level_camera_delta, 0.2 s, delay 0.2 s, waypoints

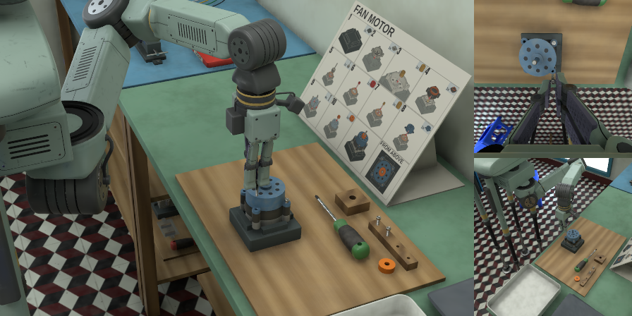R 31 700 1002, 0 100 0, 38 0 -92, 8. Base. Camera 864, 0 55 83, 100 0 0

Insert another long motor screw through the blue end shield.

R500535501500500500492 B500500500
